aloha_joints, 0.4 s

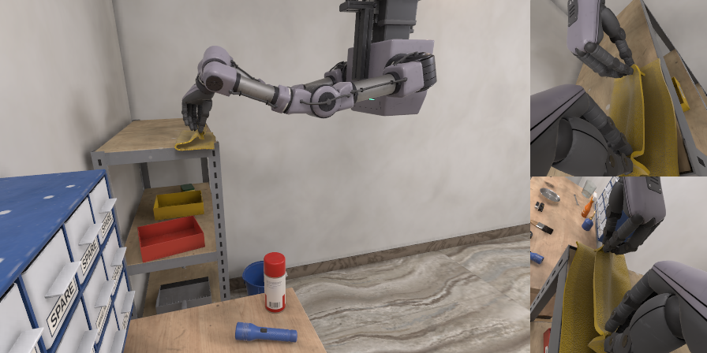R joints 70 -12 55 22 -95 -43, 712 -66 1352, 7 -1 -100, 51 86 3, 1, tips 13 35 125, 21 51 125, 5 51 127, -11 47 122, -28 48 110. L joints 73 2 37 -144 86 112, 724 83 1351, 16 -1 -99, -36 93 -7, 0, tips 14 -37 126, 21 -52 126, 5 -52 126, -11 -47 122, -28 -48 109. Torso joints 680. Base. Camera 759 1050 1492, -24 -92 -31, -97 26 -2
[1.269, 0.027, 0.639, -2.514, 1.502, 1.959, 0.00, 0.014, -0.037, 0.126, 0.021, -0.052, 0.126, 0.005, -0.052, 0.126, -0.011, -0.047, 0.122, -0.028, -0.048, 0.109, 1.220, -0.209, 0.956, 0.385, -1.660, -0.742, 0.01, 0.013, 0.035, 0.125, 0.021, 0.051, 0.125, 0.005, 0.051, 0.127, -0.011, 0.047, 0.122, -0.028, 0.048, 0.110, 0.680, 0.000, 0.000, 0.000]

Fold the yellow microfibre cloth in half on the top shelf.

[1.233, 0.026, 0.634, -2.521, 1.490, 1.949, 0.01, 0.017, -0.057, 0.119, 0.020, -0.041, 0.122, 0.005, -0.046, 0.123, -0.011, -0.047, 0.122, -0.029, -0.048, 0.109, 1.157, -0.213, 0.992, 0.374, -1.643, -0.759, 0.00, 0.017, 0.055, 0.119, 0.020, 0.044, 0.122, 0.005, 0.043, 0.124, -0.010, 0.047, 0.122, -0.028, 0.048, 0.110, 0.680, 0.000, 0.000, 0.000]
